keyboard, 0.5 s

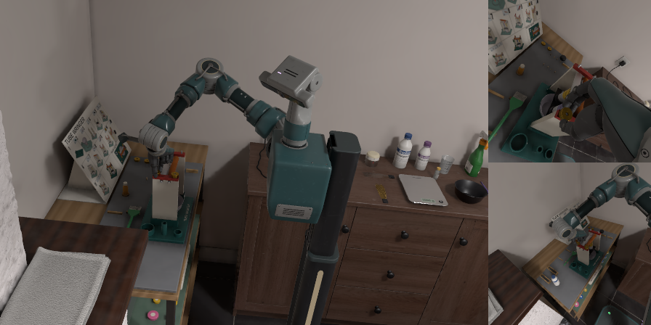R -206 936 1417, 1 100 1, 8 -1 100, 19, tips 15 29 124, 24 64 125, 6 63 126, -10 43 56, -22 42 51. Base. Camera 1194, 5 52 85, 99 -10 0

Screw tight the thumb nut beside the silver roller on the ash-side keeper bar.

> d1 s1 q31 z10 thumb 0 -8 1 index 0 7 0 middle 0 6 1
